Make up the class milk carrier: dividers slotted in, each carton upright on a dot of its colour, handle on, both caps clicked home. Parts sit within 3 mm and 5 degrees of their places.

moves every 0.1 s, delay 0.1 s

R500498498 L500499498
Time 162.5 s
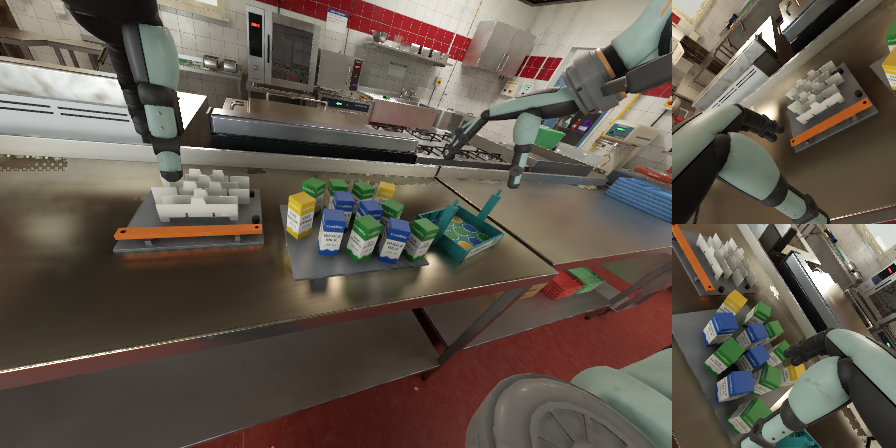C535 R557521330500600500439500579081t513490603i518589604m503590605e617519273 L466520297500600500561500421080t513510603i518411604m503410605e428492226 E462522

R500496498e500496498 L500496498
R501491497e500486491 L501490497e505489495
R501484496501500500500e501476488 L501484496501500500500e507480491
R502479495e502470489 L501479495e508475490
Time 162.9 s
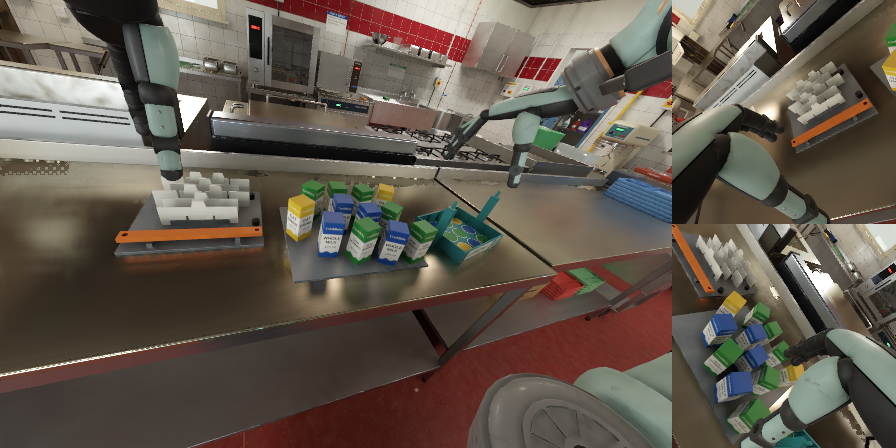C535 R557520331500600500439500579081t513490603i518589604m503590605e616518271 L466519297500600500561500421080t513510603i518411604m503410605e428492226 E462522

R501475496501500501500e502467492 L501475496e509473491
R500472498e501466495 L501472498e511472492
R500474500e501468498 L500475499e510474493
R499478500e502472499 L498479500501500501500e507477495
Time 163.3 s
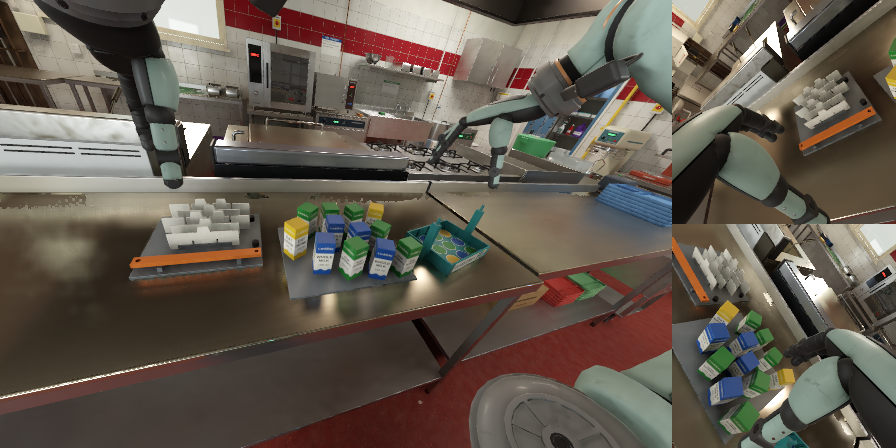C532 R552522337499600501438499579081t513490603i518589604m503590605e612517274 L461521302500600501562501421080t513510603i518411604m503410605e428492227 E462522

R499480499e503474499 L498480499e506478496
R499479498e503474499 L499479499500500500500e507478496
R499478498e502475500 L500479498e507478496
R500478498e502476501 L500479498e506479496
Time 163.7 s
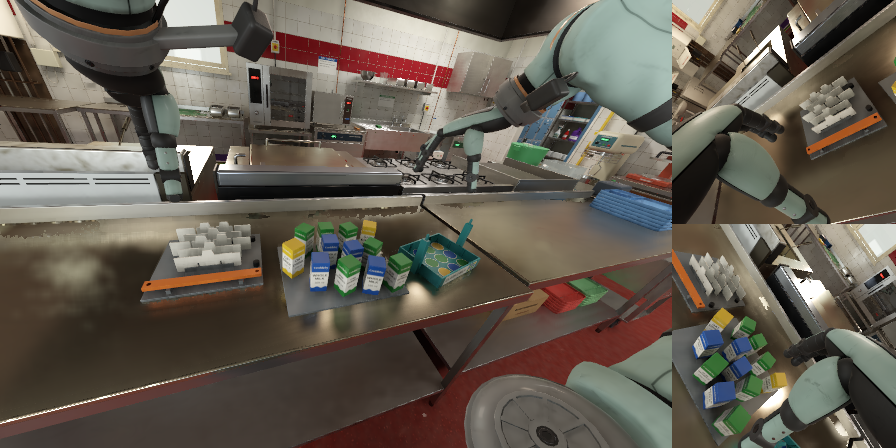C530 R547525343499600501438499578081t513490603i518589604m503590605e608517279 L456524308499600501562501421080t513510603i518411604m503410605e427493229 E462522

R500479499e502476502 L499479499e506479497
R499479500e502476502 L499479499e506479497
R499479499500500500500e501477502 L499480499e506480497
R499480499e501478502 L499482499e505481498
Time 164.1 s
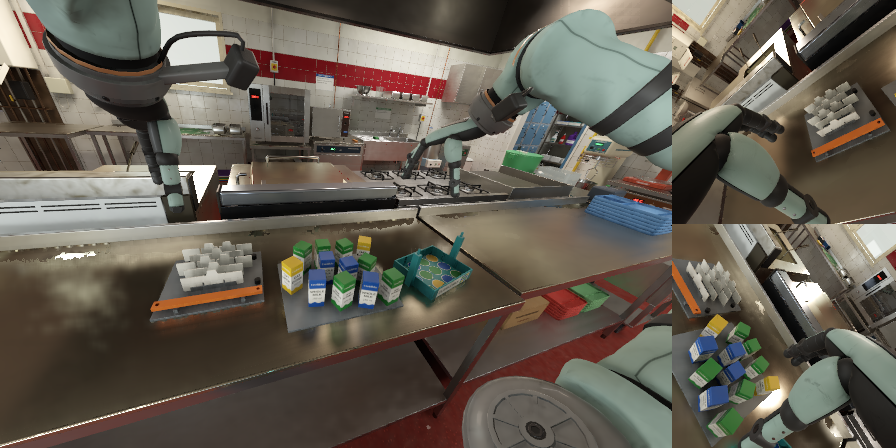C528 R542527348499600500438499578081t513490603i518589604m503590605e605517284 L452526313499600501562501422080t513510603i518411604m503410605e426495231 E462522

R499480499e502478501 L499481499e506480498
R499480499e501478501 L499479499e506480498
R499480499500500500500e500478502 L499480499500500499500e506481498
R499481499e500479502 L499482499e506481499
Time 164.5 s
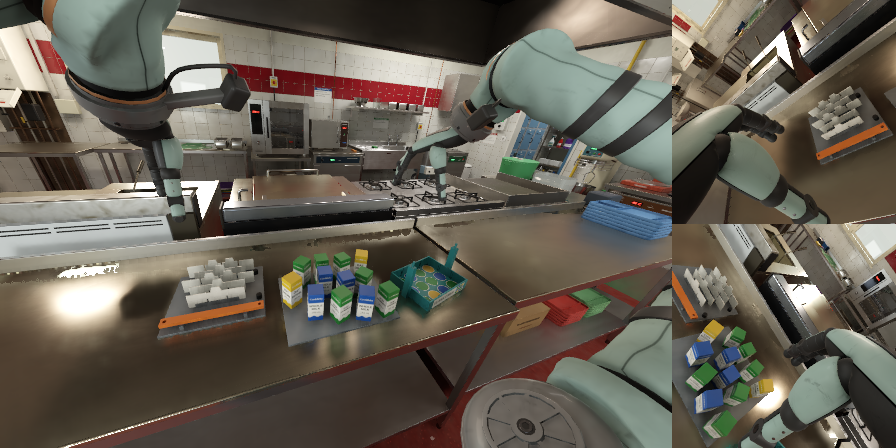C526 R539529353499600500438499578081t513490603i518589604m503590605e602517289 L448528317499600500562501422080t513510603i518411604m503410605e425496234 E462522

R499484499e501480501 L499485499e504482499
R499490499500500500500e502483500 L499491499500500500500e503486500
R499496499e500490500 L499496500e502493501
hold
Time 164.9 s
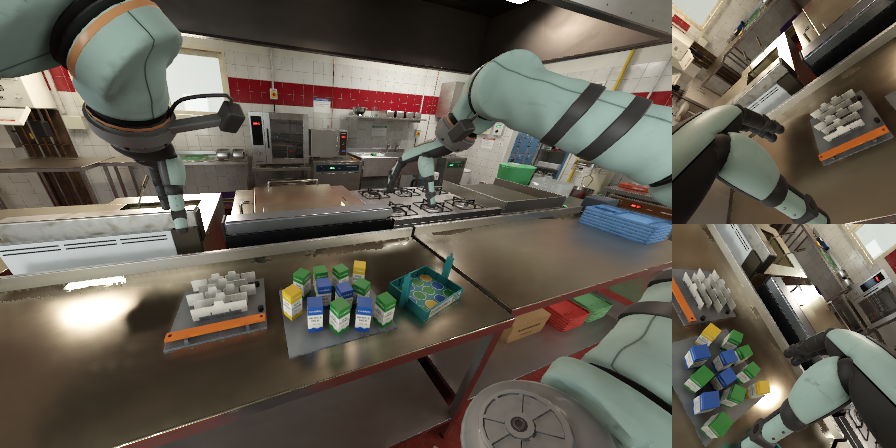C525 R536533356500600500438500578081t513490603i518589604m503590605e600517292 L445532321500600500562500422080t513510603i518411604m503410605e424496236 E462522

R499498499
hold
L500497497
E502501
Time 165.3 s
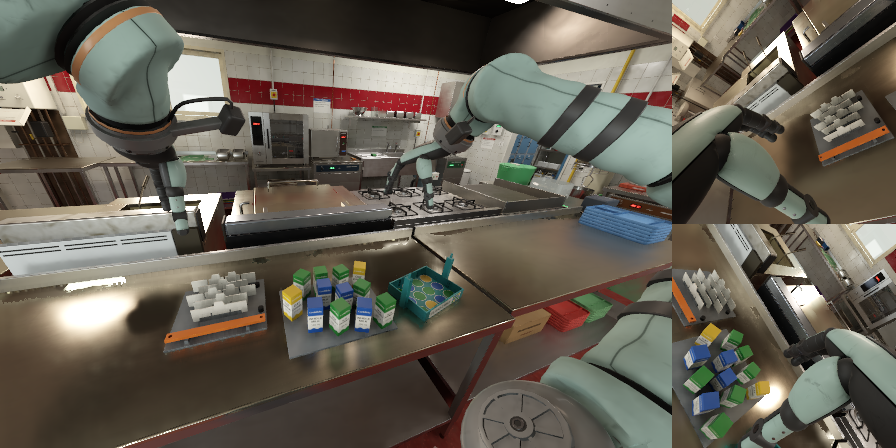C525 R536533356499600500438500578081t513490603i518589604m503590605e601516292 L445532321500600500562500422080t513510603i518411604m503410605e425496236 E462522

E519509
E548524
E581541
E605553
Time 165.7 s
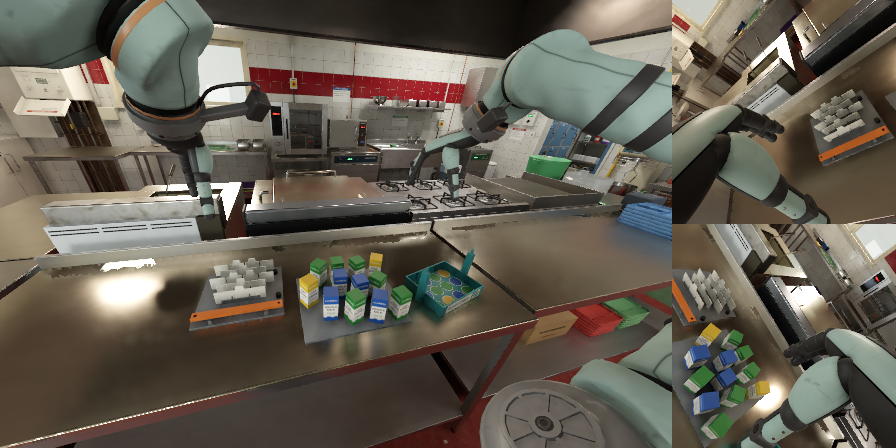C529 R551531351499600500447500585081t513490603i518589604m503590605e607514280 L457530327500600500553500415080t513510603i518411604m503410605e426494245 E469525

E613556
E600550
E570535
hold
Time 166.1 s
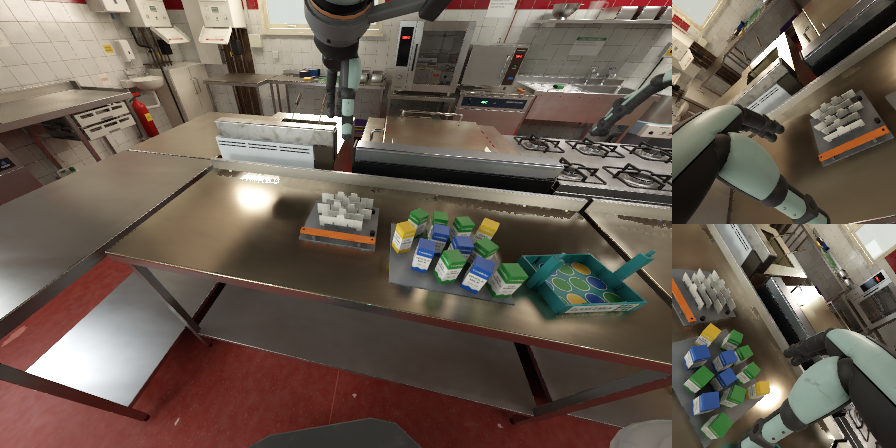C543 R601526318499600500490500600081t513490603i518589604m503590605e620509229 L506525338500600500510500400080t513510603i518411604m503410605e442489278 E495539

hold
hold
hold
hold
hold
